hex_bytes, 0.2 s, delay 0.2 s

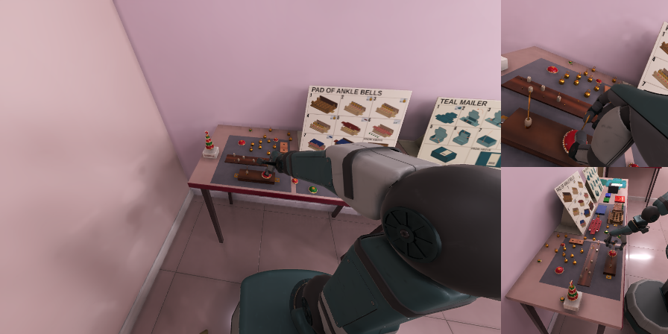R 71 518 493, -34 93 16, 27 -7 96, 8, tips 18 31 106, 18 64 108, 6 43 74. Base. Camera 579, 0 72 70, 100 0 0

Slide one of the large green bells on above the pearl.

6488C06F67BF7E1929BBF7F27C180080084D800800800800800800800
